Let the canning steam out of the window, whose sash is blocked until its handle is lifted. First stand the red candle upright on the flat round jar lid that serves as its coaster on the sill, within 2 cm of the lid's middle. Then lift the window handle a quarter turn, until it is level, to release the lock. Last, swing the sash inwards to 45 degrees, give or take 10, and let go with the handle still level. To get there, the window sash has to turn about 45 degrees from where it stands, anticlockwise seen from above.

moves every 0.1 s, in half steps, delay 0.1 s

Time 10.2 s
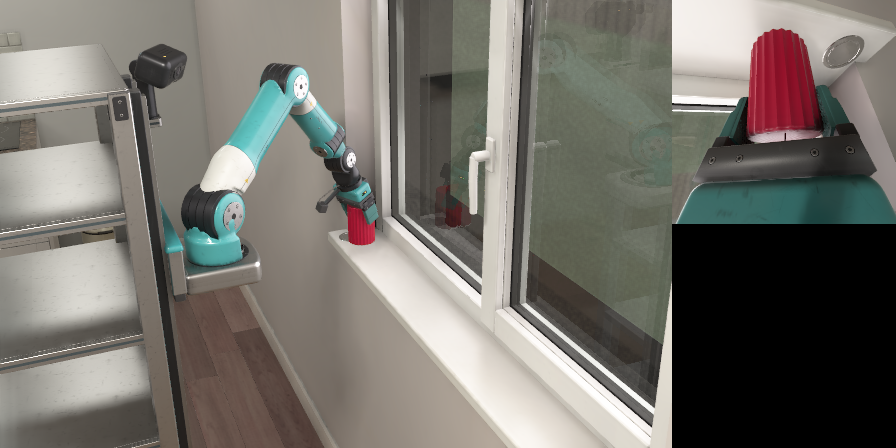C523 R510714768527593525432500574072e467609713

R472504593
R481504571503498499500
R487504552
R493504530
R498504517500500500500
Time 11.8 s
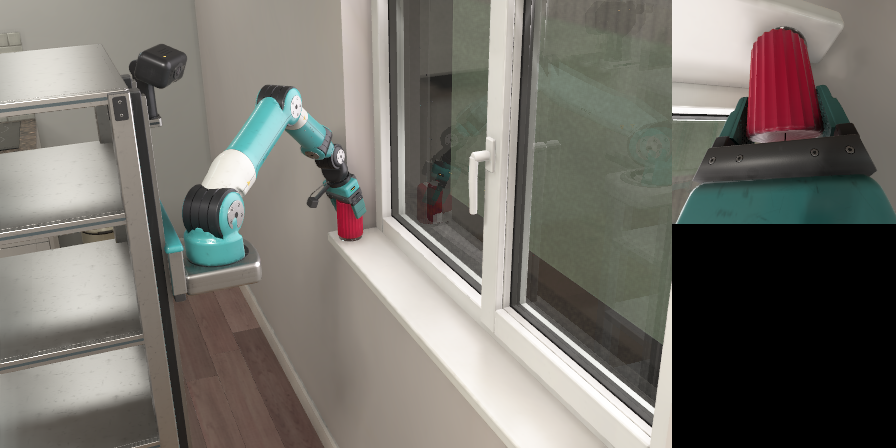C523 R503721792527593526431500572072e462623726

R500508500
R500504500
hold
R500500500500500500516
hold
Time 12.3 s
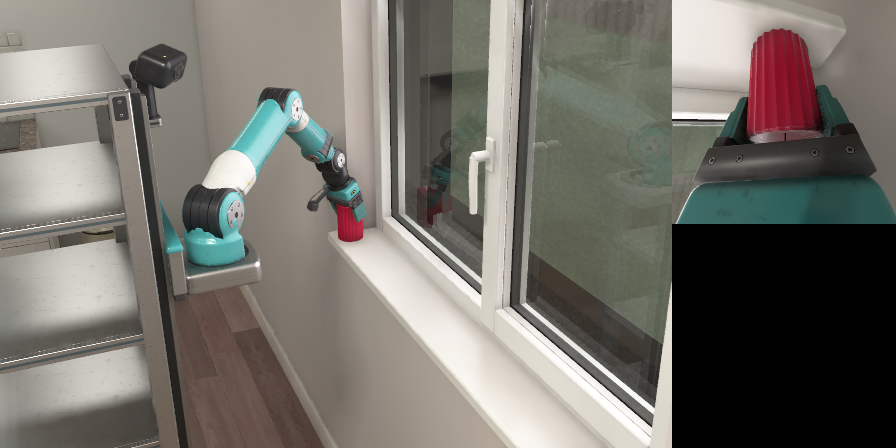C523 R503723792527593526431500572072e463625727

hold
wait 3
R497496496
R496490495
R492480494
R487472491
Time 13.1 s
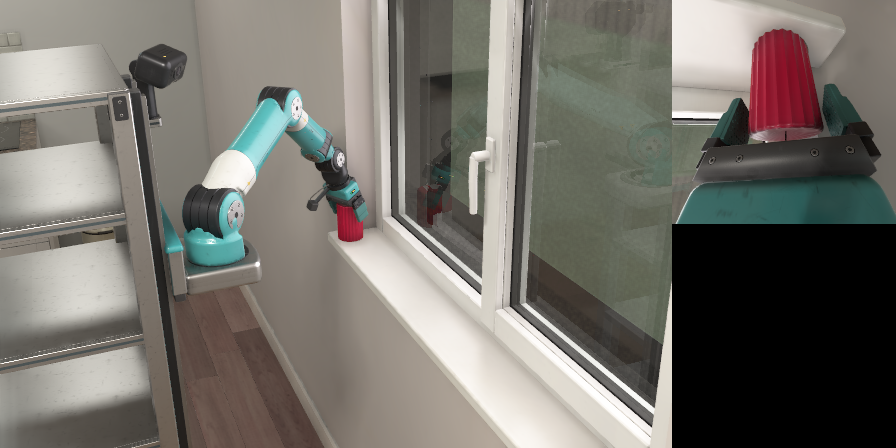C523 R503722791527593526431500572088e462624726

R480456487
R474446480
R480430460499498502500
R490422441500496504497
R507420418503494508500
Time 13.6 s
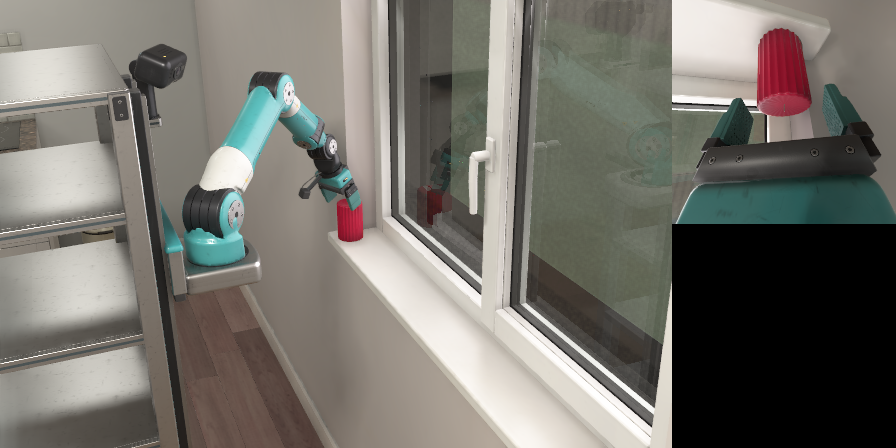C523 R498710786526593526430500572088e458612721

R518428405504494509497
R530434396504494509500
R533440393504492509497
R537446391504492509500
R536450392505494507497
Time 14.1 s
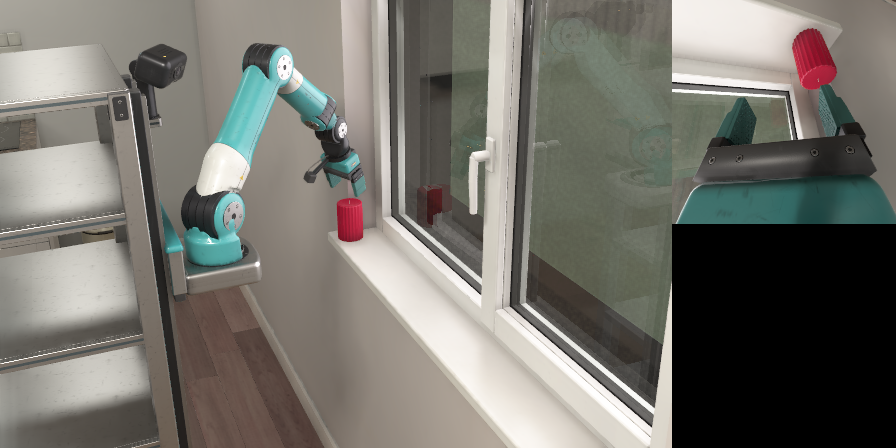C523 R504689759517593532426491567079e460590694

R538452389507494508500
R538454389508494506497
R539456390507494504500
R538458389508496502497
R538460389508496502500
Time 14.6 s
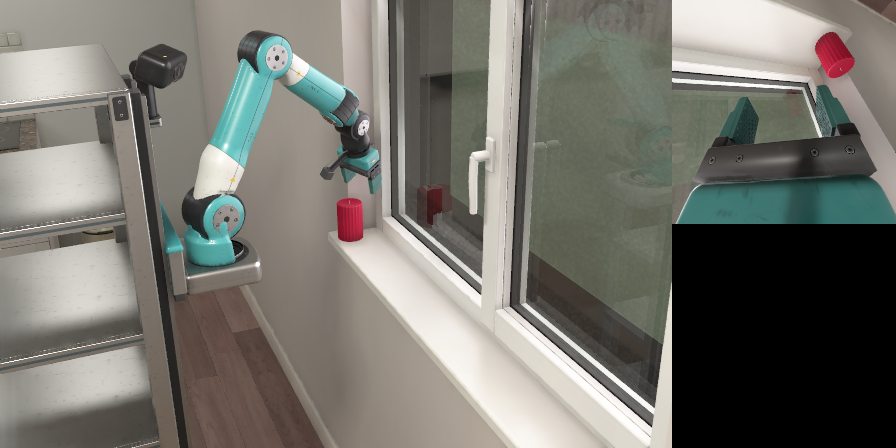C523 R513677730511592539423483562070e460582672

R539460387509496500497
R538462389510496498500
R537464391510496498497
R538464389511496497500
R539466387509496496497
